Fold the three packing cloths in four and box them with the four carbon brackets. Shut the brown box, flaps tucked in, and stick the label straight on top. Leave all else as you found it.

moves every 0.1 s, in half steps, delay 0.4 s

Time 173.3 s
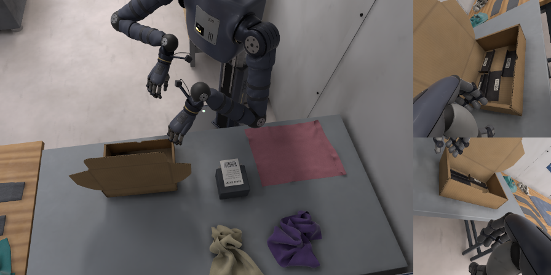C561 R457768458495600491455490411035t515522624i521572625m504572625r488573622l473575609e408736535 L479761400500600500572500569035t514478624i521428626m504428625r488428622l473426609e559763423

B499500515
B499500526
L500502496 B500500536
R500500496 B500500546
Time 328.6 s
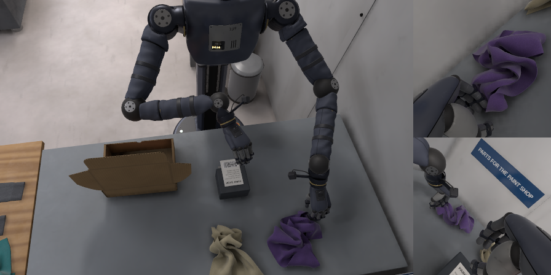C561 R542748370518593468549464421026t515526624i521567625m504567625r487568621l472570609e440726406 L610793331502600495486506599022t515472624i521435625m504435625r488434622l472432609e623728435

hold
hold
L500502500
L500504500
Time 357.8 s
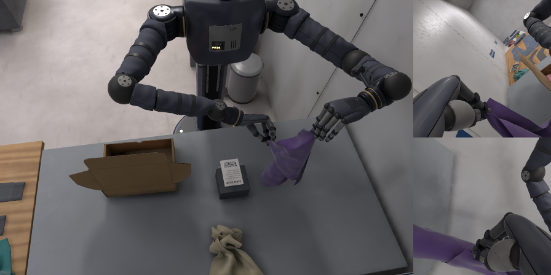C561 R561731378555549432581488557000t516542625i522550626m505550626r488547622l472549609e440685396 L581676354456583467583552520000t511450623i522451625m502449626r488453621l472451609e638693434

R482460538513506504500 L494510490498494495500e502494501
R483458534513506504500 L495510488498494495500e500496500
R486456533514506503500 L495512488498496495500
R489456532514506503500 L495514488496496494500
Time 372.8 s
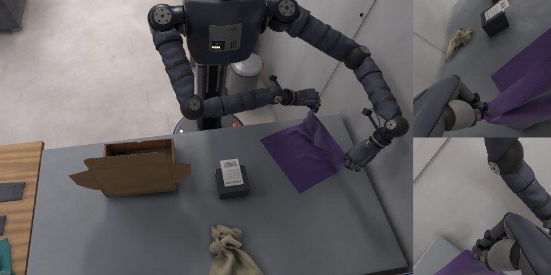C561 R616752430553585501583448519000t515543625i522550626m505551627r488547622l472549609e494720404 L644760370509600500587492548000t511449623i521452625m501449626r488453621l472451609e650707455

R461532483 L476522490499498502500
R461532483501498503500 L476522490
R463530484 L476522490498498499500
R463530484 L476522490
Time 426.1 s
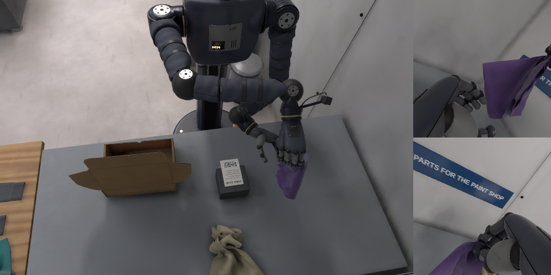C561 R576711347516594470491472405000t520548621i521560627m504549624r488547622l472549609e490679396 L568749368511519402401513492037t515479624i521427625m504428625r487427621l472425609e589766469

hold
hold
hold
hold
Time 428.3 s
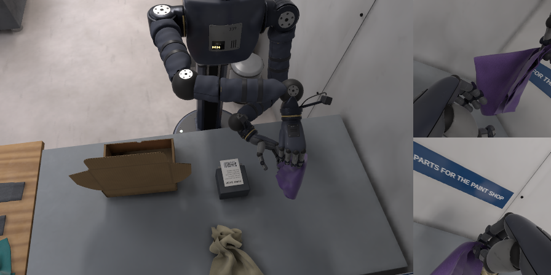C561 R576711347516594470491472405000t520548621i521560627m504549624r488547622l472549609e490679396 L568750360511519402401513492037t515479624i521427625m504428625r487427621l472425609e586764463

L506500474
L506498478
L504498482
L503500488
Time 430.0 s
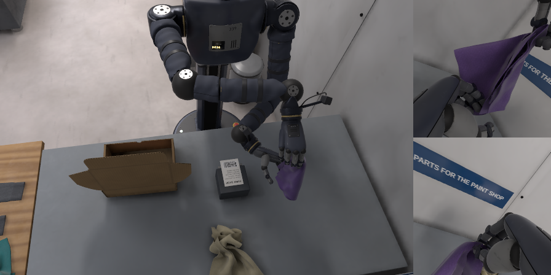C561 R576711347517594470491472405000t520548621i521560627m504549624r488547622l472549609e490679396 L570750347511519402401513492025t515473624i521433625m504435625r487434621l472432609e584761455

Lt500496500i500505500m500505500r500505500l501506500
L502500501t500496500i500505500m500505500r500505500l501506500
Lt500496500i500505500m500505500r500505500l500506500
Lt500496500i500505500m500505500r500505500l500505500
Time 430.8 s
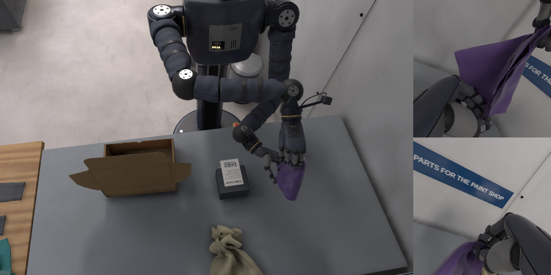C561 R576711347517594470491472405000t520548621i521560627m504549624r488547622l472549609e490679396 L571750347511519402401513492004t515464624i521444625m504447626r487446622l472446609e586761455

Lt500493499
Lt500492499
Lt502485494i498510496m500504497
Lt504473487i497516493m501508495
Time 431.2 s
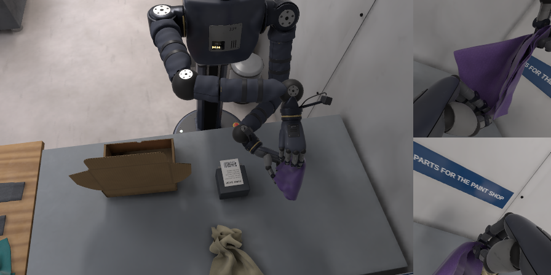C561 R576711347516594470491472405000t520548621i521560627m504549624r488547622l472549609e490679396 L571750347511519402401513492000t515461625i521447626m504452626r487452622l472451609e586761455

Lt505464480i497522490m501510494
Lt506466481
hold
hold
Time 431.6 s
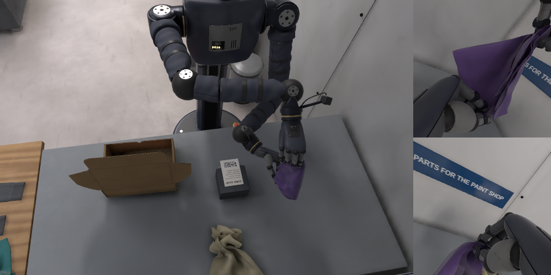C561 R576711347516594470491472405000t520548621i521560627m504549624r488547622l472549609e490679396 L571750347511519402401513492000t514459625i521448626m504454625r487453622l472451609e586761455

Lt504467482
hold
hold
hold
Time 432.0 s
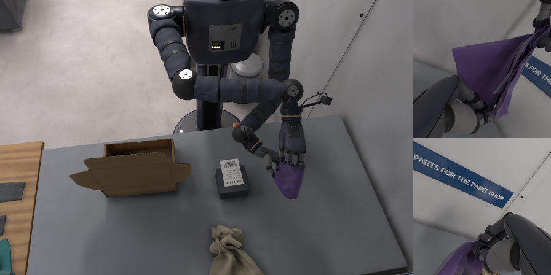C561 R576711347517594470491472405000t520548621i521560627m504549624r488547622l472549609e490679396 L571750347510519402401513492000t515457624i521450626m506454625r487453622l472451609e586761455

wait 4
R494500499499496502500 L504496500504504497500
R488500497500492504500 L509492500506508496500
R483500494502486505500 L513488500510512494500
R479500492501480507500 L516486499513514491500
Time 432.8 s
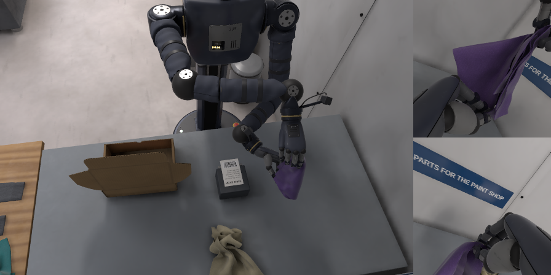C561 R576711347516594470491472405000t520548621i521560627m504549624r488547622l472549609e490679396 L571750347510519402401513492000t515457624i521450626m506454625r487453622l472451609e586761455

R472502489503476508500 L522482500517518488500
R468502489504474511500e453494491 L526478497520522487500
R468502489502474510500e453490492 L528472498520524486500
R470500492502472510500e452494494 L528466498520524486500
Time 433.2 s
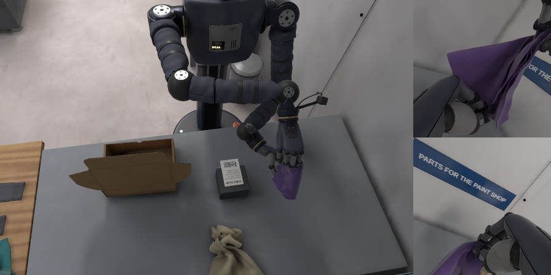C561 R574711346516595472499472404000t520548621i521560627m504549624r488546622l472549609e487679395 L573749347505525403401517499000t515457624i522449626m506455624r487453622l472451609e590761456

R472498493504472511500 L522464500517524484500
R474496494504474511500 L518464500511524481500
R478496494502474510500 L513466500505524480500
R482498496501474512500 L512468499502524479500
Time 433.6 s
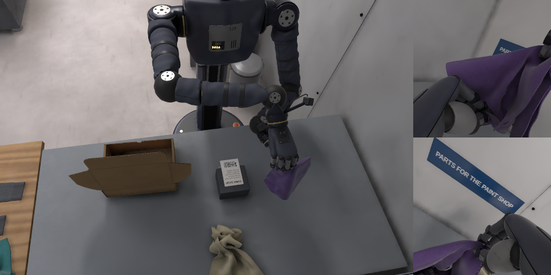C561 R567712344514596476519474405000t520548621i521560627m504549624r488546622l472549609e477678393 L578744347493538408405525518000t515456624i522449626m506456624r487454622l472451609e601759457

R483498498501476512500 L512462499500524478500
R483496498501476512500 L512456497500526478500e563456499
R483494498503476512500t499523487 L512452497500526478500e565450499
R485494499503476512500 L513452500500526478500
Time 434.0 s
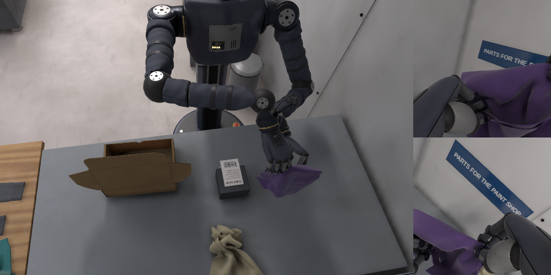C561 R563711343511597480537477410000t520548621i521560627m504548624r488546622l472549609e469678392 L581738347484546413412535534000t515456624i522449626m506456624r487454622l472451609e613754457

R485496499502476510500 L513454500500526478500
R487496500502474510500 L512454497500524478500
R488496501503474512500 L510456498500524478500
R488496501501476512500 L507458499500526478500
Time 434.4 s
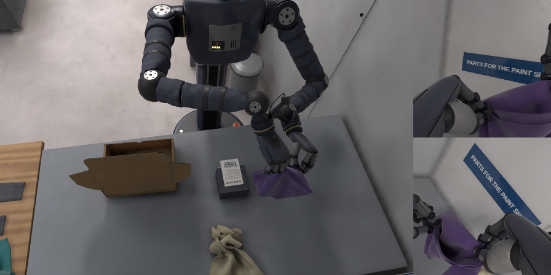C561 R559711343504598483557484419000t520548621i521560627m504548623r488546622l472549609e465677392 L583728346476550417429550550000t515456624i522449626m506456624r487454622l472451609e625745457

R490496502497476510500 L507458499500526478500
R491498505492476507500 L506454501500524478500
R493498505486476506500 L502452501499524475500
R492498507484474506500e479496503 L499452502499524475500e534430499
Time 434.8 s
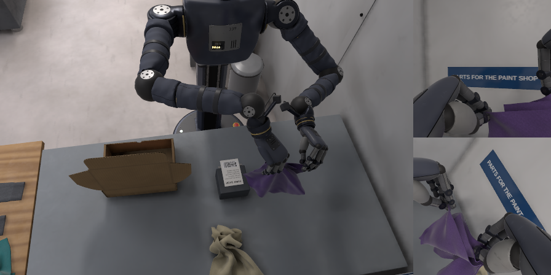C561 R556710343500599484570489430000t520548621i521560627m504548623r488546622l472549609e463676393 L585720346471554421446559560000t515456624i522449626m506455624r487454622l472451609e636735457

R495498506482474505500 L497454501499524475500e531430500
R496496507483474503500 L498456504499522475500e525434499
R500500509483474503500 L498458504498522477500
R500500509482476505500 L497458501498524477500
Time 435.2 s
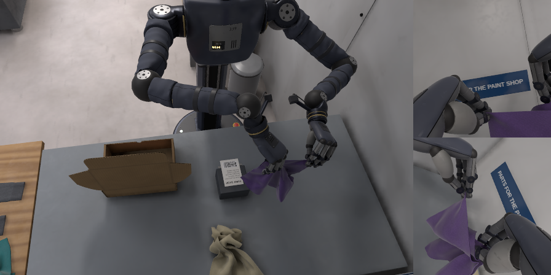C561 R554709343497597477583490446000t520548621i521561627m504548623r488546622l472549609e461677393 L586710346466560427472567568000t515456624i522449626m506455624r487454622l472451609e645722457

R502500510482476505500 L497460501499524475500
R502498510482474505500i498473489 L501460503499522475500
R502498510483474503500 L502462505498524477500
R504500511483476503500 L501462507496526480500
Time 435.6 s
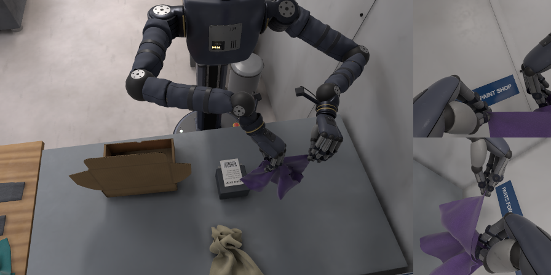C561 R554709344500593464592486464000t521548621i521561627m504548623r488546622l472549609e456677393 L585701347466565432496571570000t515456624i522449626m506455624r487454622l472451609e650709457

R505500512486478502500 L501464507496526485500
R505500512488480503500 L505464507495526487500
R505500512486480502500 L507462508495526488500
R506500514486478502500 L506460510493528488500
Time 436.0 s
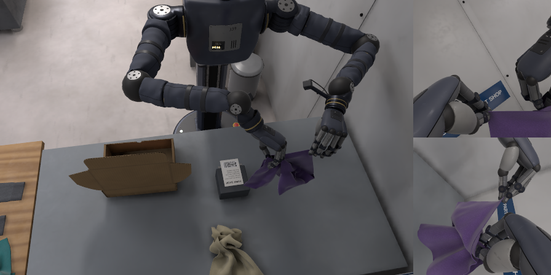C561 R555707346506588452598485484000t521549621i521562628m504548623r488546622l472549609e453678393 L584694348466570437521571568000t515456624i522449626m506455624r487454622l472451609e653695457

R508502515486478502500 L503460512493532488500
R508504515486478502500 L503460512493532488500
R507506512486478502500 L504462511493528488500
R505508512488480503500e493504501 L505464509494526490500
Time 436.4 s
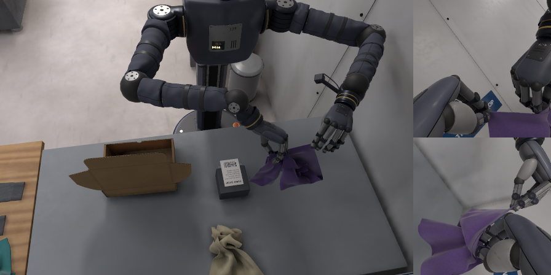C561 R558706349513582444599484501000t521550620i521562628m504548623r488546622l472549609e452679393 L584687350461572442540570560000t515456624i522449626m506455624r487454622l472451609e654686458

R504510511492486503500e497498501 L505468507495520493500
R501510507494490504500e500500500 L506472505495514496500m499507496
R498512504 L507478504497508496500
R495512502498496504500
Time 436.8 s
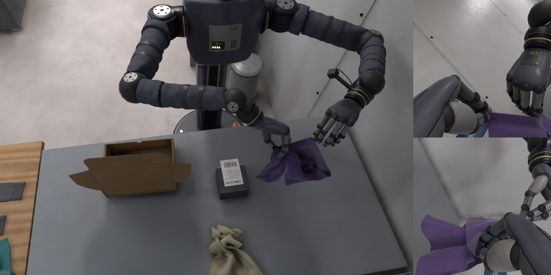C561 R561704351523575438597485518000t521551620i520562628m504548623r488546622l472549609e450681394 L584681352456573448558567546000t515456624i522449626m506456624r487454622l472451609e652688455

hold
R496514500 L504488500499500502500
hold
hold
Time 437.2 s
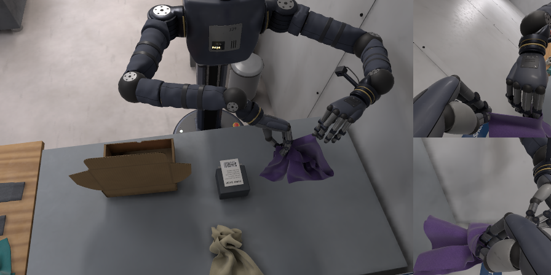C561 R562703353527573437596485525000t521551620i520563628m504548623r488546622l472549609e450680394 L584678353454574451565566538000t515456624i522448626m506456624r487454622l472451609e651689452

hold
hold
hold
hold
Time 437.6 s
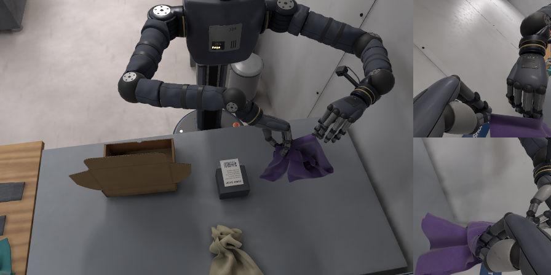C561 R562703353528572437596485525000t521551620i520563628m504548623r488546622l472549609e450680394 L584678354454574451565566538000t515456624i522448626m506456624r487454622l472451609e651689452

hold
hold
hold
R495512502t498516491i500474490m500497498r499503500l499502501
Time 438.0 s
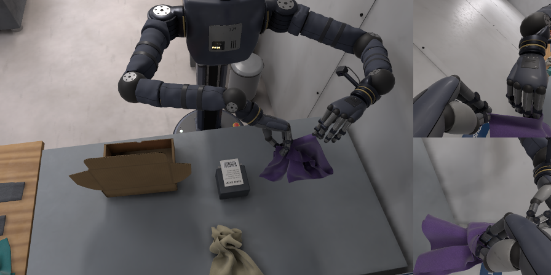C561 R562703353528572437596485525000t521551620i520563628m504548623r488546622l472549609e450680394 L584678354454574451565566538000t515456624i522448626m506456624r487454622l472451609e651689452

R494508504t496499499i501489496m500509501r499511501l497511502
R492506503t494475504i501507498m500521502r498529503l498522502
R494506504t493467505i500514499m500524502r500530501l501528499
R496500503t494465503i500517498m500518501r501520499
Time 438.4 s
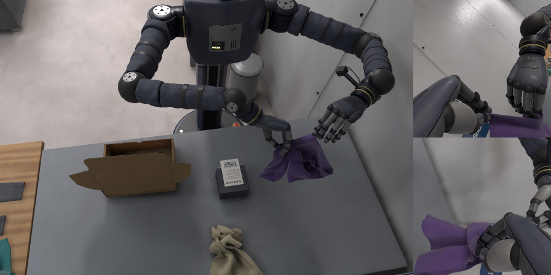C561 R562703353528572437596485525000t521551620i520563628m504548623r488547622l472549609e450680394 L584678354454574451565566538000t515456624i522448626m506456624r487454622l472451609e651689452

R498494504t498482501m500512500
R500492504t500494500i500504499
R500492504m500503500r500500499
R498494504t500502500
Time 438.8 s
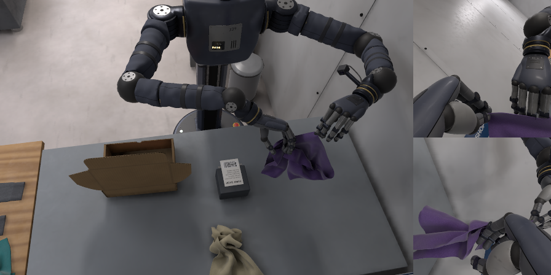C561 R561703353527573437596487525020t517532624i521567626m504566625r486571624l470569611e449680394 L585677353454573450564567538000t515456624i522448626m506456624r487454622l472451609e651689452

R497494505t500501500i500499500
hold
hold
hold
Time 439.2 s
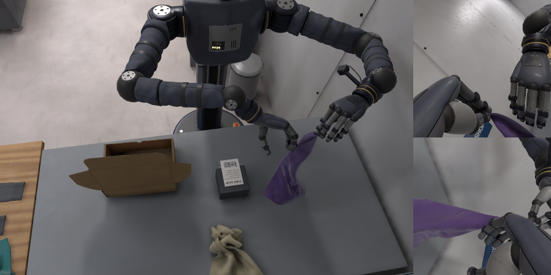C561 R561702354527573437596487525048t515515625i521578625m504578625r488578622l472580609e449679394 L585677353453573450564566538000t515456624i522448626m506456624r487454622l472451609e651689452

hold
hold
hold
hold
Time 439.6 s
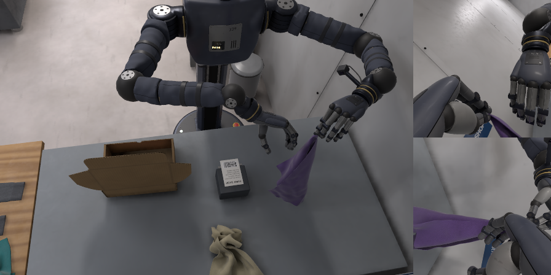C561 R561701355527573437596487525047t515516625i521578625m504578625r487578621l472580609e449679394 L585677353453573450564566538000t515456624i522448626m506456624r487454622l472451609e651689452

hold
hold
hold
hold
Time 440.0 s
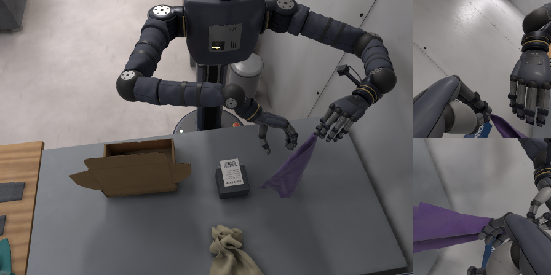C561 R561701355527573437596487525047t515516625i521578625m504578625r487578621l472580609e449679394 L585677353453573451564566538000t515456624i522448626m506456624r487454622l472451609e651689452

hold
hold
hold
hold
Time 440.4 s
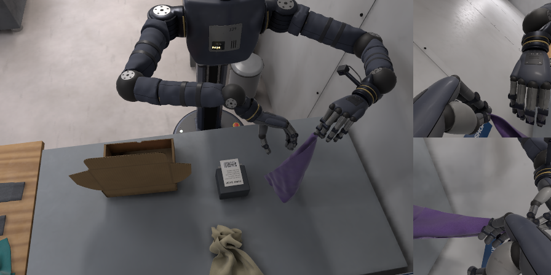C561 R561701355527573437596487525047t515516625i521578625m504578625r487578621l472580609e449679394 L585677353453573451564566538000t515456624i522448626m506456624r487454622l472451609e651689452

hold
hold
hold
hold
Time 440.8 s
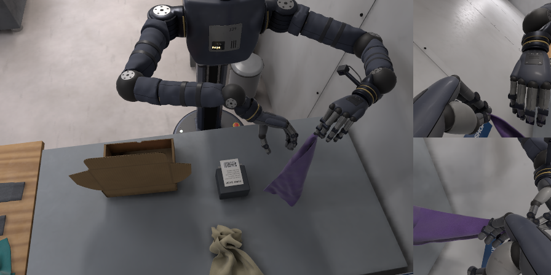C561 R561701355527573437596487525047t515516625i521578625m504578625r487578621l472580609e449679394 L585677353453573451564566538000t515456624i522448626m506456624r487454622l472451609e651689452

hold
hold
hold
hold
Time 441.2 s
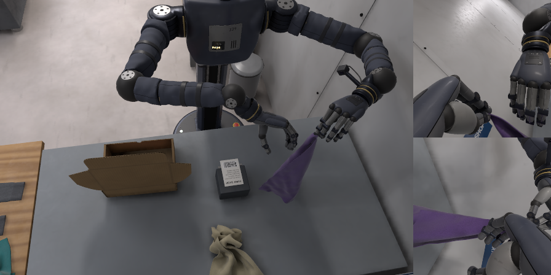C561 R561701355527573437596487525047t515516625i521578625m504578625r487578621l472580609e449679394 L585677353453573451564566538000t515456624i522448626m506456624r487454622l472451609e651689452

hold
hold
hold
hold
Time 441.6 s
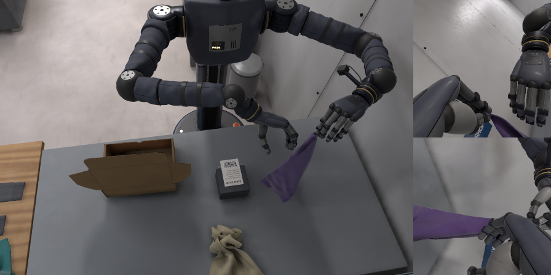C561 R561701355527573437596487525047t515516625i521578625m504578625r487578621l472580609e449679394 L585677353453573451564566538000t515456624i522448626m506456624r487454622l472451609e651689452

hold
hold
hold
hold
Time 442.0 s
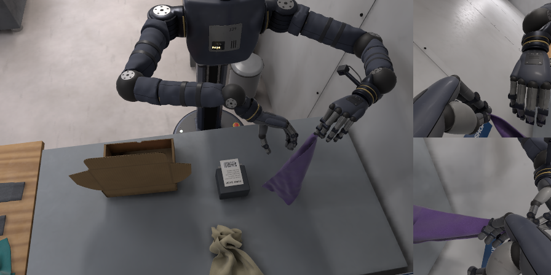C561 R561701355527573437596487525047t515516625i521578625m504578625r487578621l472580609e449679394 L585677353453573451564566538000t515456624i522448626m506456624r487454622l472451609e651689452

hold
hold
hold
hold
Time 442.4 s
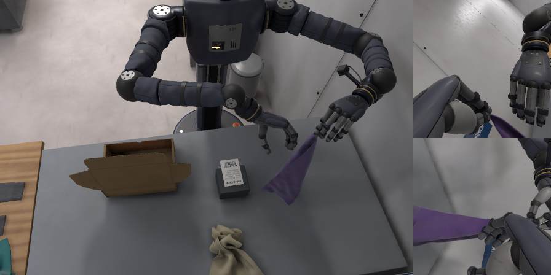C561 R561701355527573437596487525047t515516625i521578625m504578625r487578621l472580609e449679394 L585677353453573451564566538000t515456624i522448626m506456624r487454622l472451609e651689452

hold
hold
hold
hold
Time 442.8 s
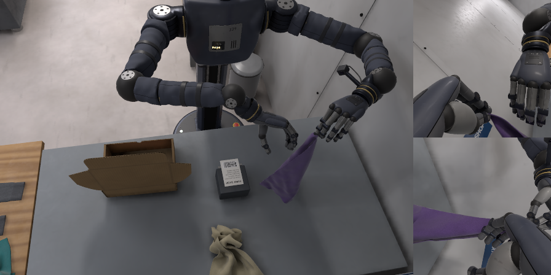C561 R561701355527573437596487525047t515516625i521578625m504578625r487578621l472580609e449679394 L585677353453573451564566538000t515456624i522448626m506456624r487454622l472451609e651689452

hold
hold
hold
hold
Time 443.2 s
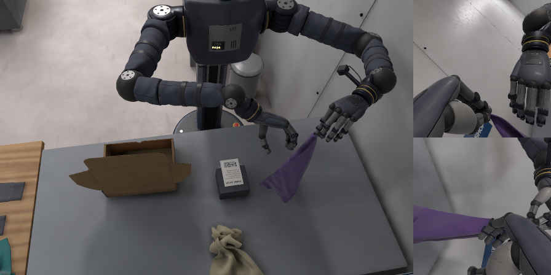C561 R561701355527573437596487525047t515516625i521578625m504578625r487578621l472580609e449679394 L585677353453573451564566538000t515456624i522448626m506456624r487454622l472451609e651689452

hold
hold
hold
hold
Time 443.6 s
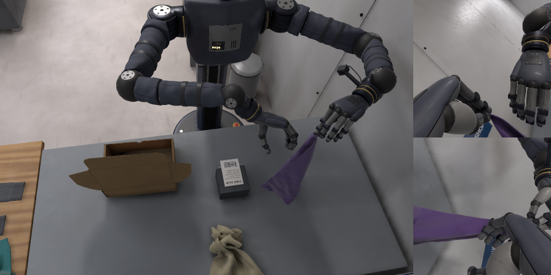C561 R561701355527573437596487525047t515516625i521578625m504578625r487578621l472580609e449679394 L585677353453573451564566538000t515456624i522448626m506456624r487454622l472451609e651689452

hold
hold
hold
hold
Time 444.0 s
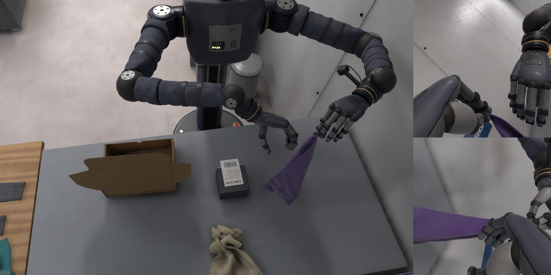C561 R561701355527573437596487525047t515516625i521578625m504578625r487578621l472580609e449679394 L585677353453573451564566538000t515456624i522448626m506456624r487454622l472451609e651689452

hold
hold
hold
hold
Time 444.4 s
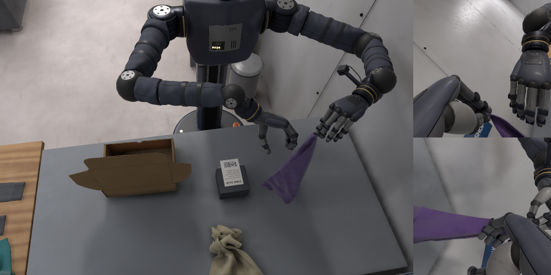C561 R561701355527573437596487525047t515516625i521578625m504578625r487578621l472580609e449679394 L585677353453573451564566538000t515456624i522448626m506456624r487454622l472451609e651689452

hold
hold
hold
hold
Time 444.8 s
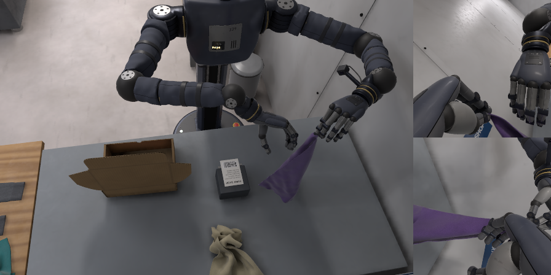C561 R561701355527573437596487525047t515516625i521578625m504578625r487578621l472580609e449679394 L585677353453573451564566538000t515456624i522448626m506456624r487454622l472451609e651689452

hold
hold
hold
hold
hold
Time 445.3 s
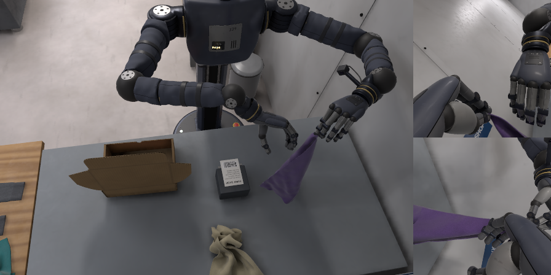C561 R561701355527573437596487525047t515516625i521578625m504578625r487578621l472580609e449679394 L585677353453573451564566538000t515456624i522448626m506456624r487454622l472451609e651689452

hold
hold
hold
hold
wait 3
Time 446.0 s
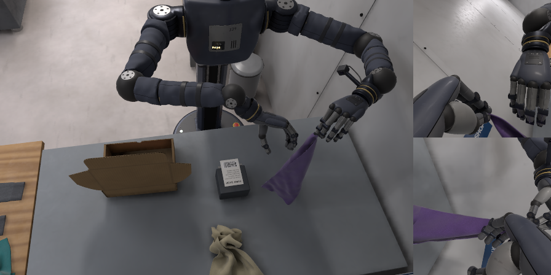C561 R561701355527573437596487525047t515516625i521578625m504578625r487578621l472580609e449679394 L585677353453573451564566538000t515456624i522448626m506456624r487454622l472451609e651689452

hold
hold
hold
hold
